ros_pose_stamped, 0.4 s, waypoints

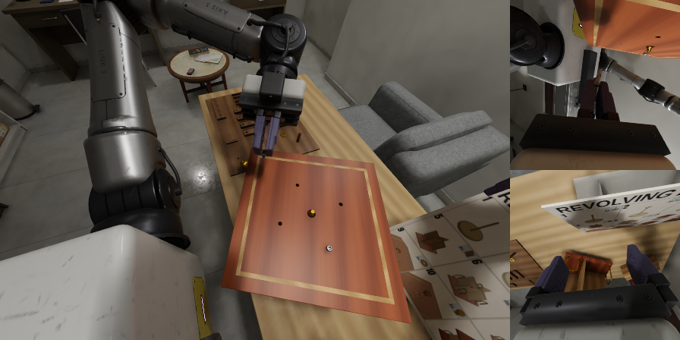R 627 5 300, 0 0 -100, 0 -100 0, 94. L 255 232 359, -47 -80 -38, 86 -51 1, 8. Base. Head 71 58. Camera 183 65 575, 17 50 -85, 95 -33 0
right_pose: {position: {x: 0.6266, y: 0.0049, z: 0.2999}, orientation: {x: 1.000, y: 0.000, z: 0.000, w: 0.000}}
right_gripper: {position: 0.0940}
left_pose: {position: {x: 0.2549, y: 0.2317, z: 0.3594}, orientation: {x: 0.722, y: 0.409, z: -0.483, w: 0.281}}
left_gripper: {position: 0.0079}
base: {forward: 0.0000, left: 0.0000, turn_left: 0.000}
head: {pan: 1.239, tilt: 1.009}

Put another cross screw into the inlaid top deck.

right_pose: {position: {x: 0.6266, y: 0.0048, z: 0.2997}, orientation: {x: 1.000, y: 0.000, z: 0.000, w: 0.000}}
left_pose: {position: {x: 0.2524, y: 0.1401, z: 0.3366}, orientation: {x: 0.699, y: 0.407, z: -0.509, w: 0.295}}
left_gripper: {position: 0.0000}
base: {forward: -0.0002, left: 0.0000, turn_left: 0.000}
